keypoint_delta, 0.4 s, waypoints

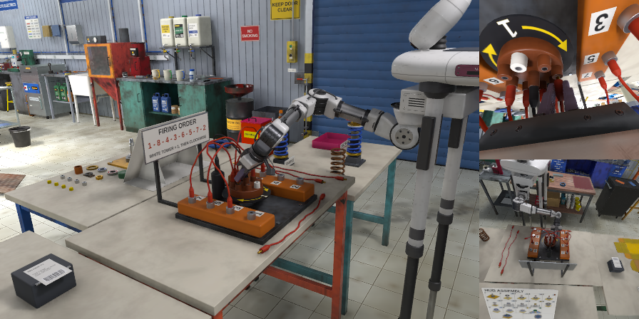R -19 515 1357, -51 78 36, -57 0 -82, 16. Base. Camera 662, -1 31 95, 100 4 0

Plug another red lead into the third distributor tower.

R500505500493500486511500512 B500500500
